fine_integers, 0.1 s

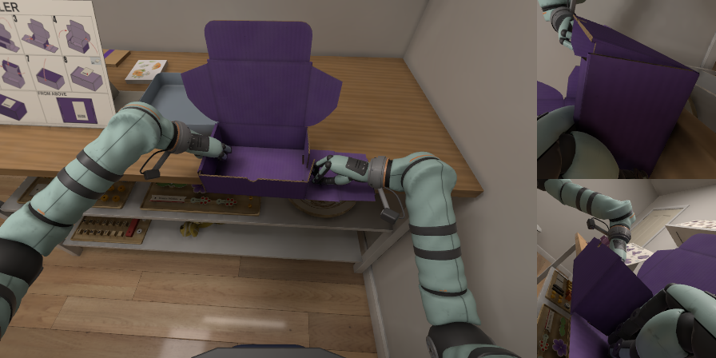R 509 -111 864, 24 49 -84, 37 75 54, 0, tips 12 35 105, 18 42 105, 4 42 105. L 585 128 860, 52 -2 -85, 2 100 -1, 5, tips 12 -28 104, 18 -45 103, 3 -47 103. Base. Head 0 40. Camera 186 0 1285, 61 0 -79, 0 -100 0
50902,-11071,86356,6627,28213,8363,0,1180,3466,10476,1790,4158,10532,361,4158,10539,58516,12816,85993,251,25893,-255,530,1162,-2773,10443,1786,-4467,10296,346,-4658,10276,0,0,0,19,6994

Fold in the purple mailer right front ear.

51630,-8363,86247,5243,28776,8532,0,1330,4716,10076,1740,3508,10282,361,3908,10389,58533,12741,85590,313,25801,-371,0,1445,-4194,10007,1749,-4047,10135,350,-4558,10230,5,0,-2,26,6993
